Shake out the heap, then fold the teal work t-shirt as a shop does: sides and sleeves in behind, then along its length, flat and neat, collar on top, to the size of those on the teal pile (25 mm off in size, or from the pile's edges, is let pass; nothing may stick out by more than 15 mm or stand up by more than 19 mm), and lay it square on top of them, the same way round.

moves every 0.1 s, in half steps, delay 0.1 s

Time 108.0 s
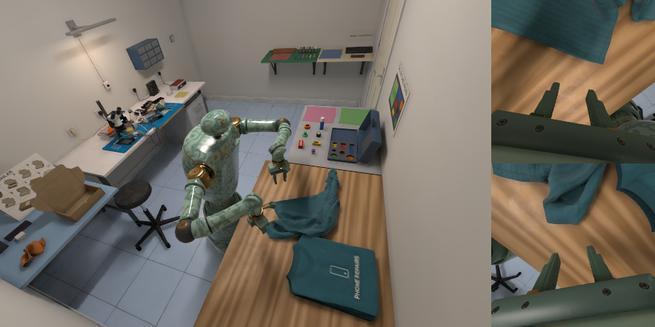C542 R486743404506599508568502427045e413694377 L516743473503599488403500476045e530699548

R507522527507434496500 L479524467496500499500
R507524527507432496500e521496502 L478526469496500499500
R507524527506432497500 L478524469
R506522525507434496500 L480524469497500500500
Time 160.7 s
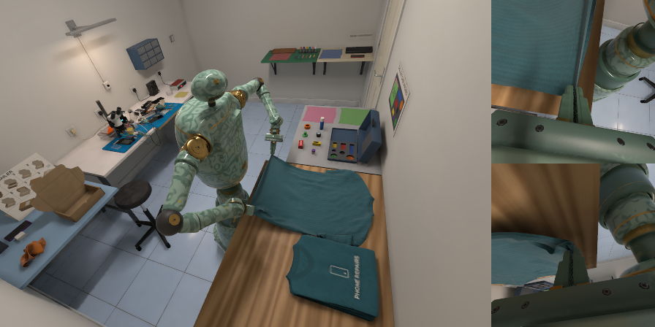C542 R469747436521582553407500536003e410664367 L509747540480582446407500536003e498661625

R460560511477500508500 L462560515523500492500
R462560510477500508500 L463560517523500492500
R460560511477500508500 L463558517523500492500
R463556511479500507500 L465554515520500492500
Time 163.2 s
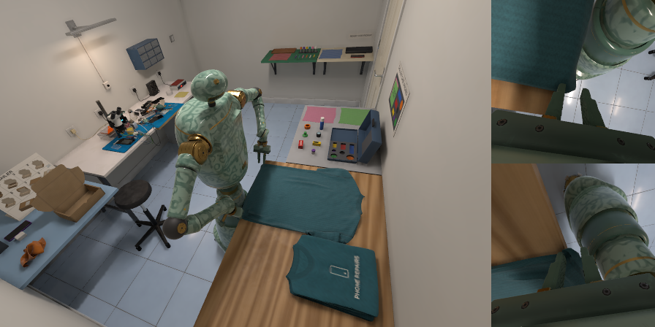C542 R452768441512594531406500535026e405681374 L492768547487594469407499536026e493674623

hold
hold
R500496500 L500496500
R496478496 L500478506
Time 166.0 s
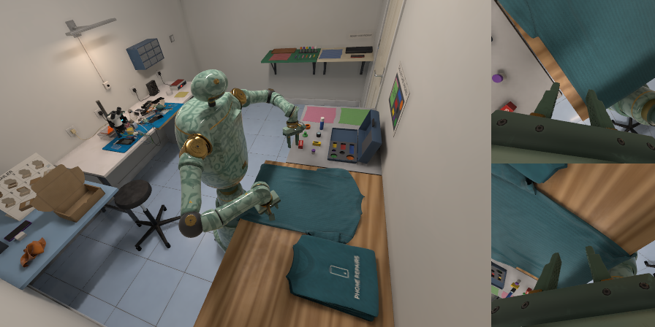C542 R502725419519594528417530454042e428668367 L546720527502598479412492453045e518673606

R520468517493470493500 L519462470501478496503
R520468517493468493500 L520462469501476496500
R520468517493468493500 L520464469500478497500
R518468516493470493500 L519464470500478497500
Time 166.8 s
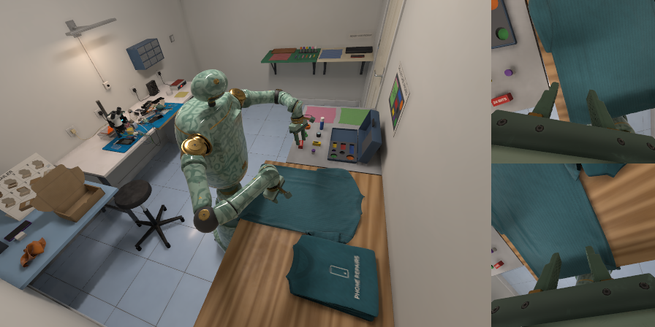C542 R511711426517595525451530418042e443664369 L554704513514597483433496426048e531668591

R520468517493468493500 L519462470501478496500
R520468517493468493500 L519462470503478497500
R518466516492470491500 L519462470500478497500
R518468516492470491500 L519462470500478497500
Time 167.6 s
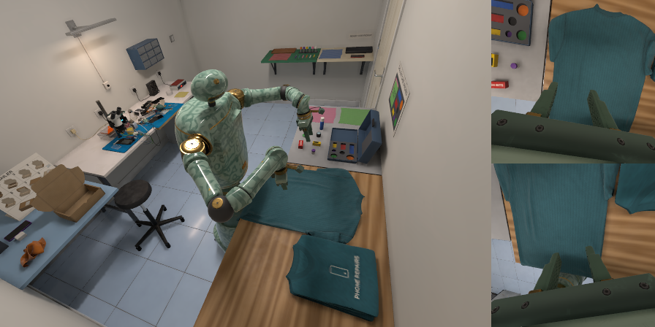C542 R520697433516596520498521402042e457656373 L563687500523597491462500407051e541654574

hold
R499498501
hold
hold
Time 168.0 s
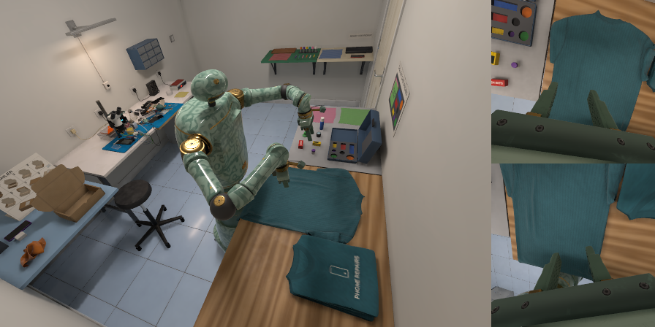C542 R520696433517597520500520402042e458655373 L563686500524597491464501407051e541653573

B499501494
B497502483
L497498500 B495503471
B494504461
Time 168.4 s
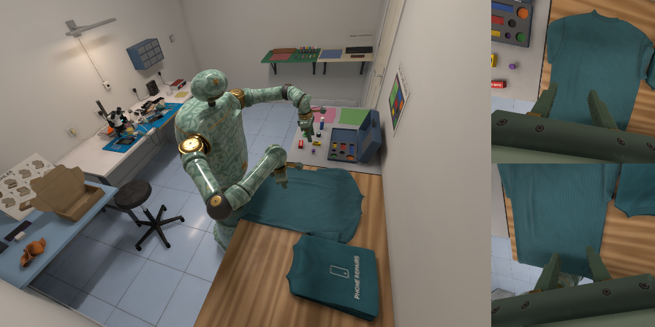C542 R516696430517597519495520402042e451655373 L562686494524597490459501409051e543653569

B492506451
B491507442
B490508435
B489509429
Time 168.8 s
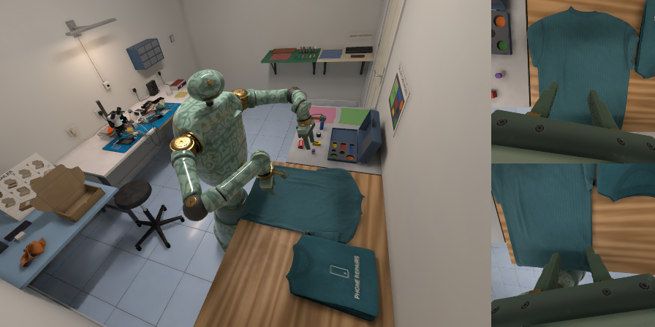C542 R500696421521597516479520404042e426655376 L556686477522597486444501417051e551653553

B488509426
B488509424
B488509424
B488509426
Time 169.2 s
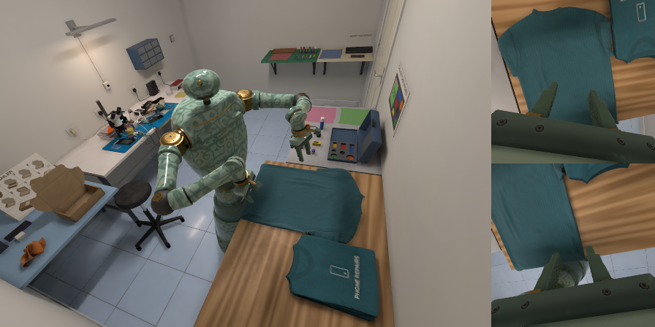C542 R476696414524596511457521412042e394655387 L544686455518597482427501432051e556653531

B489509430
B490508436
B491507444
B492506452
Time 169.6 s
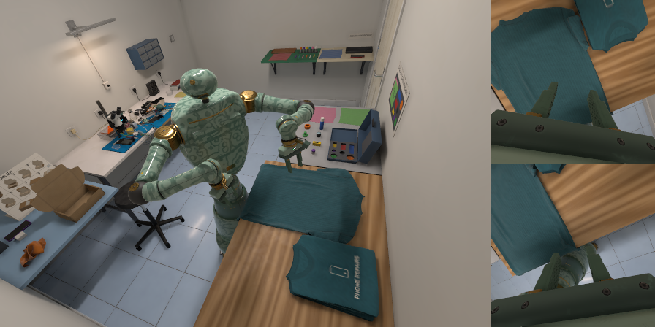C542 R455696413526596506441521422042e369655402 L529686439514597479415501448051e557653511

B494504461
B496503472
B497502484
hold
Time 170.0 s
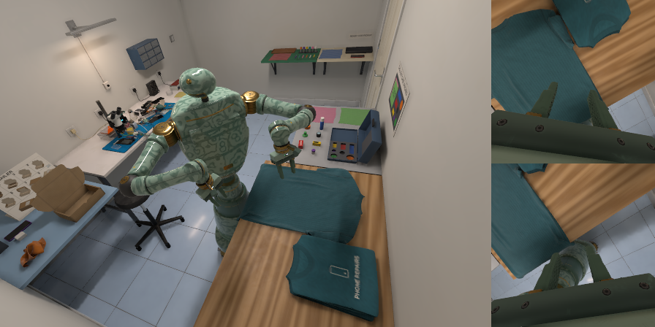C542 R445696413526596504434521428042e359655411 L522686433512597477410501456051e556653502

hold
hold
hold
hold
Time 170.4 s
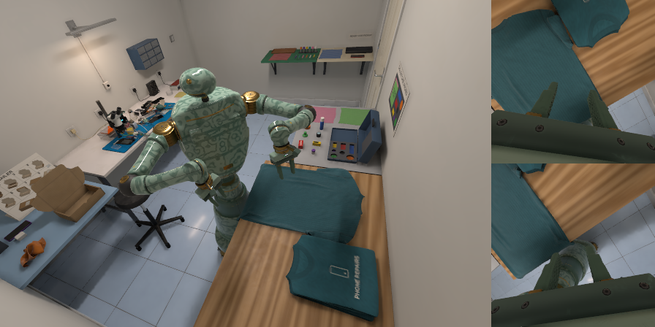C542 R445696413526597504434520428042e359655411 L522686433512597477410501456051e556653502

hold
R500502500 L500502500
R500510500e501510499 L500510500e504492501
R500522500e501524496 L500522500e508490503
R500536500e500536494 L500536500e510502501
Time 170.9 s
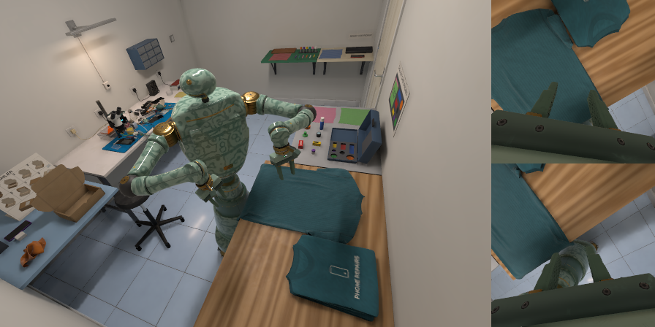C542 R445699413526597504434520428042e359658411 L522689433512597477410501456051e556653502

R500544500e500542494 L500546500e510516501
R500550500e500546494 L501550501501500501500e508522500
R500544500e500544494 L501544501e507524499
R499536501e501538493 L499536501e506524497
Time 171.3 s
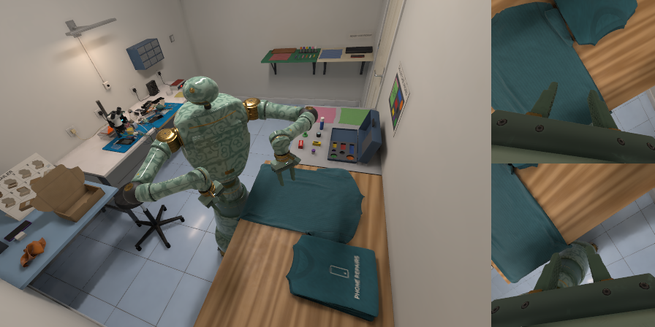C542 R446709413526597504434521428042e359668409 L522700432512597478410501456051e558657502

R499536501e501538493 L499534501e507524496
R500540500501500501500e503540492 L500536500e507526496
R500536500e503540492 L500538500e507528496
R500536500e500540492 L500536500e507528496
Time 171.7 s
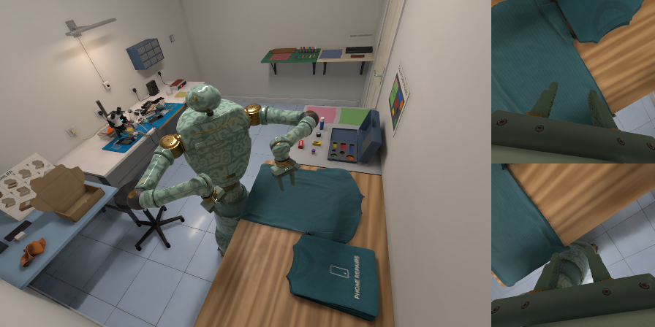C542 R445718413525597504434521428042e359676407 L522708432511597478410501456051e560663501

R499536501e500540492 L500536503e507528496
R499536501e500540492 L499536501e507528496
R500538500e500540492 L499536501e507526496
R501534501e501538490 L500534500e507524496
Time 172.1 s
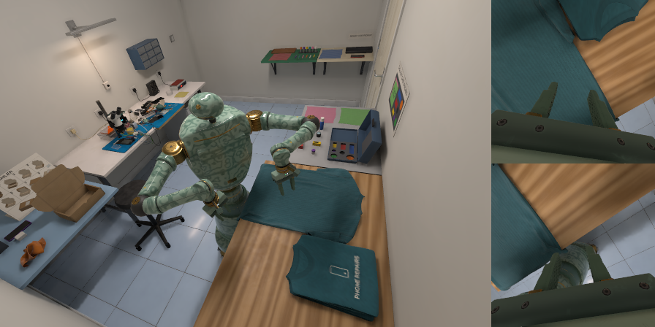C542 R445727413525597504434521428042e359685406 L522717432512597478410501456051e561669501

R500532503e501538490 L500532500e507524496
R499532501499500499500e501538490 L500532503e507522496
R499524501e501536487 L500524503e507518496
R500510503e503522492 L499512504e504506499
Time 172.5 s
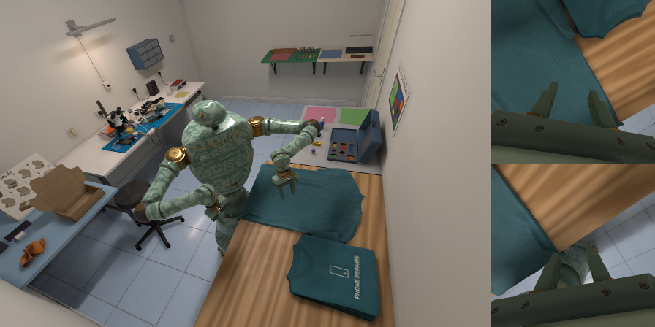C542 R445733413526596504434521428042e359694403 L522724432512597478410501456051e563674500

L499502501e501494501
L499496501499500499500e499496499
Le501500501
L500502500
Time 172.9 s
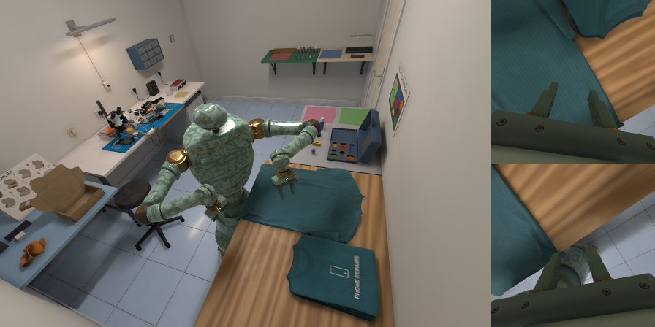C542 R445733413526596504434521428042e360695403 L522724433512597477410501456051e563673500

hold
R508508509499496504500 L514510492499492499497
R523520520499488510500 L540526472496480496497
R535528530500484514500 L558538456494470494500
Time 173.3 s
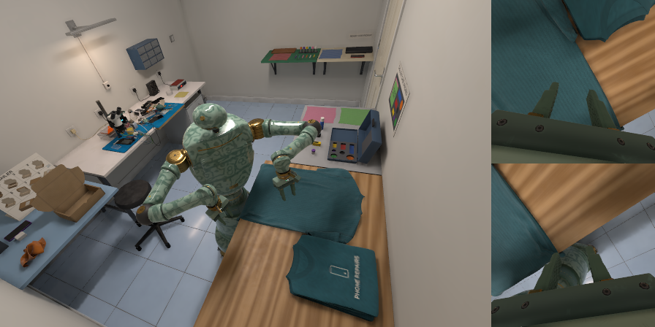C542 R448735415522597504436518425042e364695402 L526726430515596477414502450048e563675499

R538530533500484517500 L562540455493468493500
R537530531500482517500 L562538455492468491500
R537530531500482514500 L561538456492468491500
R537530531500482514500 L564540456492468491497
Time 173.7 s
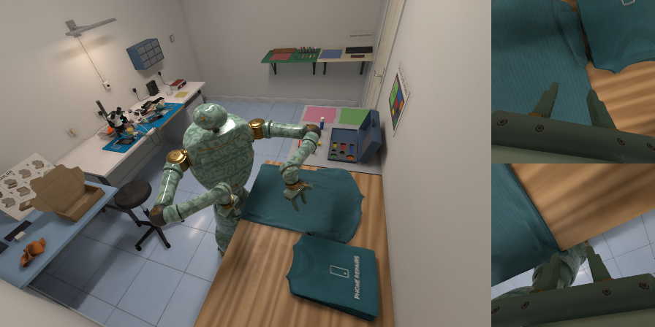C542 R456742422509599506445510417042e381695399 L540735420526594477429503430048e562680495

R535528533501482516500 L564540456492468491497
R537528534500482517500 L564540456492468491500
R538528533499482516500 L562538455492468491500
R537528531500484514500 L561538456492468491500
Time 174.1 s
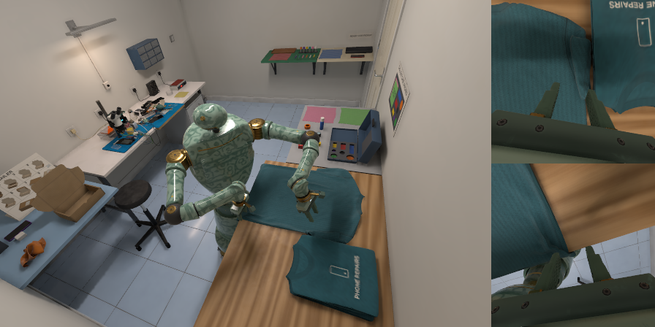C542 R464749429495600506456503410042e398695400 L554744410537591480448502415045e558685488

R537530531500484514500 L561538456492466491500
R527522524500486511500 L548528466493474493500
R511508511 L523512483
L503502497
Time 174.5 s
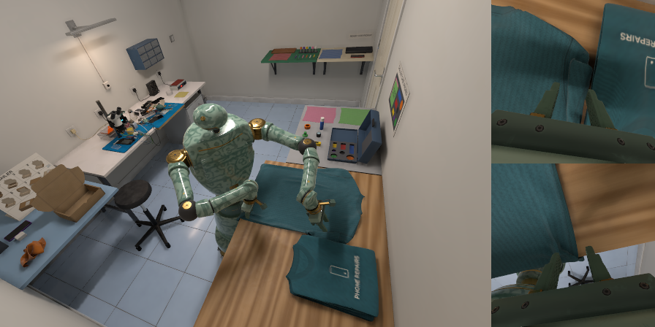C542 R470754434486599505464500407042e410695403 L564750403543589484464501407045e553689482

L499498501497500500500
hold
hold
R496522504 L511514489500500500496
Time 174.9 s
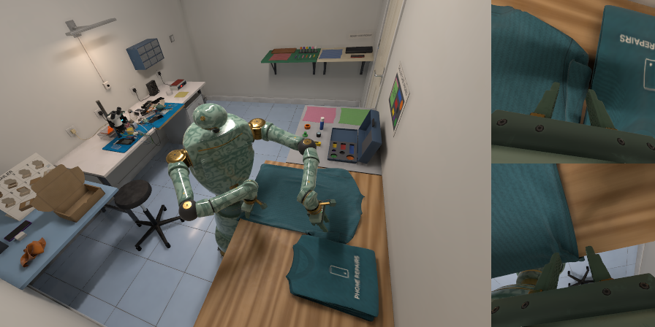C542 R470754434487599505464500407042e409695403 L564750403543589483464500407045e554689482

R493542507 L523530477
R491550508 L527538470499500499494
R493546510 L527536473
R494536508 L520530483
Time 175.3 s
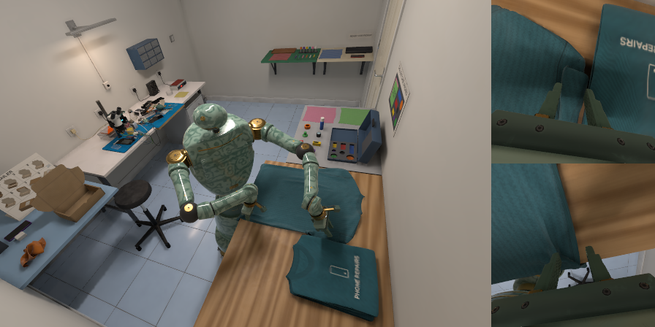C542 R468764435487599505464500407042e408701404 L569758397544588483465500407038e549695477

R497522503 L511524492
R500516500 L507522496
R501516499 L510532499
R501518499 L513542499
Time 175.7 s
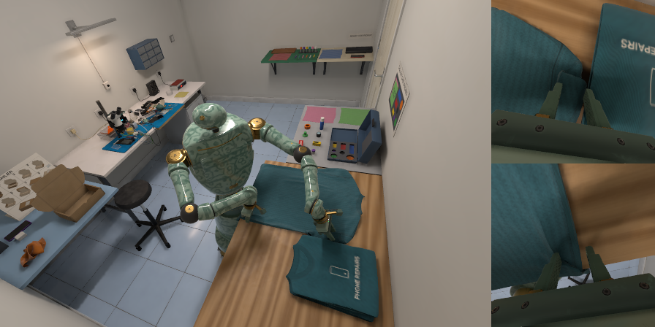C542 R468768436487599505464500407042e408704405 L571760396544588481464498407036e547697476

R503518497 L516548499
L516550499
R506502494501500501494 L506508494501500501500
hold
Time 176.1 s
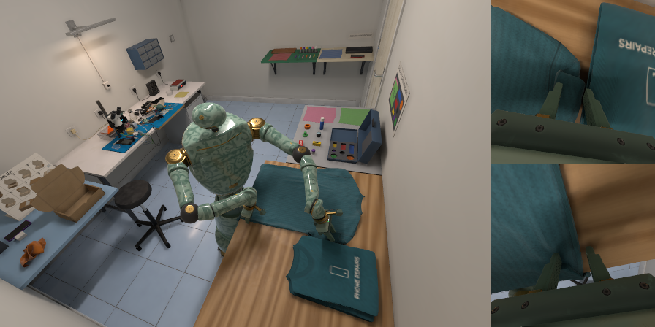C542 R468770436487599505464500407036e408705405 L571761395542588479463495407037e548697477

hold
hold
hold
R500500500500500500497
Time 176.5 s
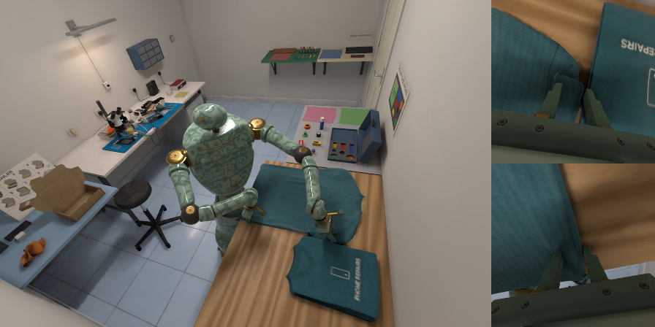C542 R468770436487599505464500407036e408705405 L571761394543588479464496407037e547697476

R500500500500500500509
R500498503500500500494 L500500503501500499494
R504490510500500500494 L500488506503500500500
R506482517 L503474508504500499494
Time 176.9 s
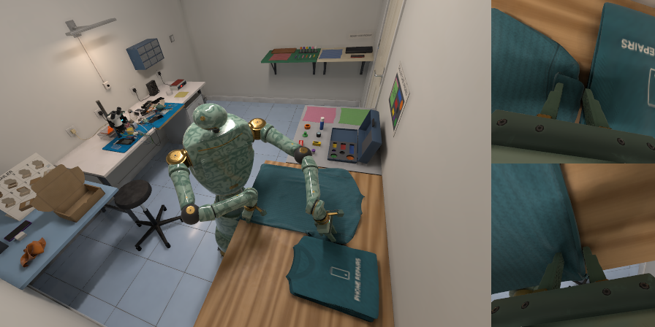C542 R468769436487599506464500407029e409705405 L571760395543588480464497407032e548697477

R506478520499500499494 L506464509
R506478520 L504464507503498500494
R507480521500500500494 L503466508503498500500
R507480518 L504466507504500499494
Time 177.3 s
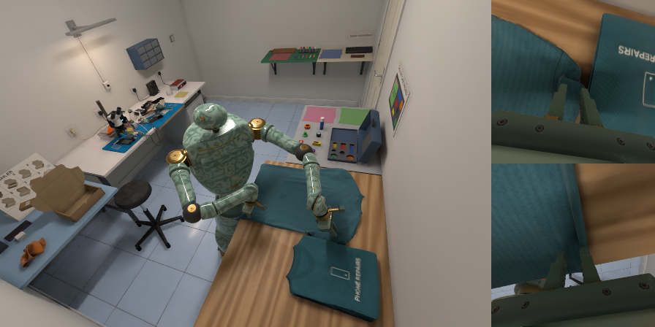C542 R470765441487599505464500407017e411703406 L572753396544588482464499407022e549693478

R507478518500500500494 L504466507
R506480517 L503468506501500499494
R503490511500500500497 L501480504
L500494503501498499497
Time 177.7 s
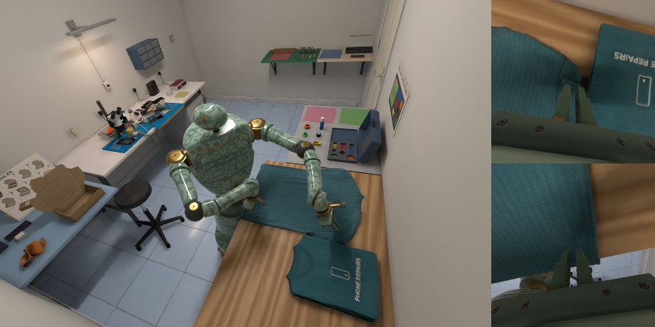C542 R471761444487599505464500407005e414701406 L573746398544588484464501407010e550690479

R499500501500500500497
L500500500500500500497
hold
hold
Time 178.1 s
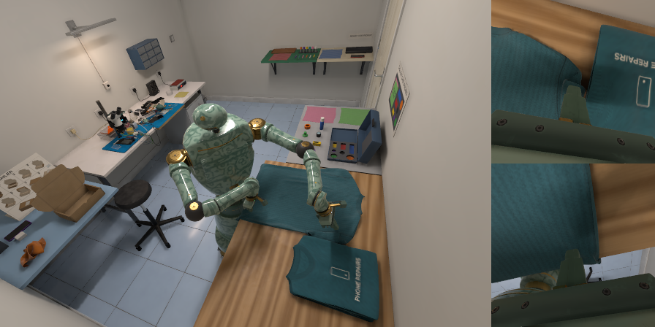C542 R471761444487599505464500407000e414701406 L573746398545588484465501406000e550690478

R497504492500500500510 L497510503500500500510
R494506483500500500521 L496520504500500500520
R493506482 L497522506
R490506482500500500510 L497522506499500501510
